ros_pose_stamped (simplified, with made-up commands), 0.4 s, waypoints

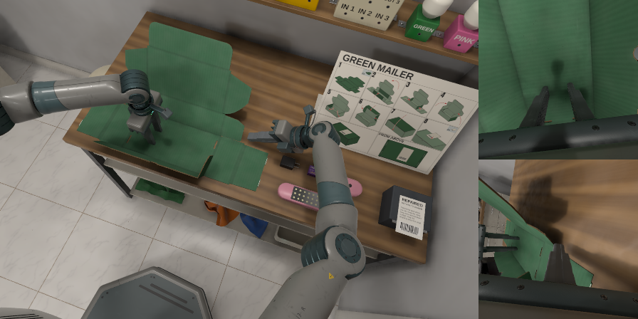R 758 -91 761, 1 77 -64, 17 -63 -76, 0. L 638 210 735, 0 0 -100, -100 -10 0, 40. Base. Camera 280 -209 1659, 39 13 -91, 41 -91 5
right_pose: {position: {x: 0.7581, y: -0.0915, z: 0.7607}, orientation: {x: -0.902, y: -0.073, z: -0.042, w: 0.424}}
right_gripper: {position: 0.0000}
left_pose: {position: {x: 0.6377, y: 0.2100, z: 0.7348}, orientation: {x: -0.740, y: 0.672, z: 0.001, w: 0.001}}
left_gripper: {position: 0.0405}
base: {forward: 0.0000, left: 0.0000, turn_left: 0.000}

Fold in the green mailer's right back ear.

right_pose: {position: {x: 0.7968, y: -0.0444, z: 0.7554}, orientation: {x: -0.904, y: -0.071, z: -0.044, w: 0.420}}
right_gripper: {position: 0.0003}
left_pose: {position: {x: 0.6379, y: 0.2100, z: 0.7199}, orientation: {x: -0.740, y: 0.672, z: 0.000, w: 0.001}}
base: {forward: -0.0002, left: 0.0000, turn_left: 0.000}
